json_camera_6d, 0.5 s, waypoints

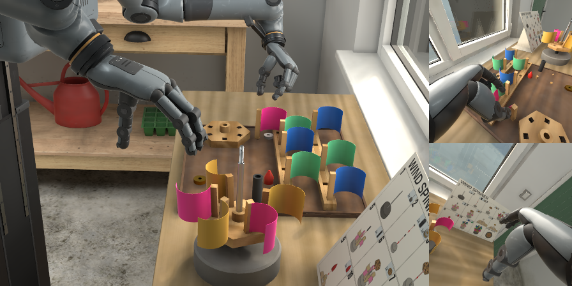R -78 -6 938, 19 90 40, 94 -4 -35, 96, tips 17 -13 122, 29 106 123, 6 107 125, -18 107 121. L 146 -130 1712, -38 93 -2, -77 -30 56, 21, tips 17 -19 124, 26 -69 125, 6 -43 75, -13 -40 67. Base. Camera 812, 2 -88 -47
{"right": {"position": [-0.078, -0.006, 0.938], "rotation": [0.299, -0.438, 0.848, 0.935, -0.042, -0.351], "gripper": 0.096, "thumb": [0.017, -0.013, 0.122], "index": [0.029, 0.106, 0.123], "middle": [0.006, 0.107, 0.125], "ring": [-0.018, 0.107, 0.121]}, "left": {"position": [0.146, -0.130, 1.712], "rotation": [-0.513, -0.227, -0.828, -0.771, -0.302, 0.561], "gripper": 0.021, "thumb": [0.017, -0.019, 0.124], "index": [0.026, -0.069, 0.125], "middle": [0.006, -0.043, 0.075], "ring": [-0.013, -0.040, 0.067]}, "base": [0.000, 0.000, 0.000]}

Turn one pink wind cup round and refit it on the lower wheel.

{"right": {"position": [-0.078, -0.006, 0.938], "rotation": [0.299, -0.438, 0.848, 0.935, -0.042, -0.351], "gripper": 0.096, "thumb": [0.017, -0.013, 0.122], "index": [0.029, 0.106, 0.124], "middle": [0.006, 0.107, 0.125], "ring": [-0.018, 0.107, 0.121]}, "left": {"position": [0.136, -0.120, 1.701], "rotation": [-0.829, -0.093, -0.552, -0.490, -0.357, 0.795], "gripper": 0.013, "thumb": [0.017, -0.026, 0.123], "index": [0.025, -0.066, 0.125], "middle": [0.006, -0.043, 0.075], "ring": [-0.013, -0.040, 0.068]}, "base": [0.000, 0.000, 0.000]}
